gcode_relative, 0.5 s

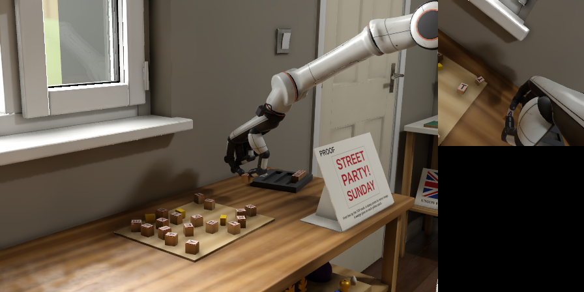R 717 -175 814, -7 3 -100, 96 -26 -7, 7, tips 24 46 155, 26 85 157, 9 64 89, -14 61 79, -31 60 72. Base. Camera 179 1162 1218, 42 -88 -21, -90 -43 1

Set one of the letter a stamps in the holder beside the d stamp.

G91 G1 X-59.1 Y-118.4 Z-0.2 A0.8 B3.0 C9.6 S0.0
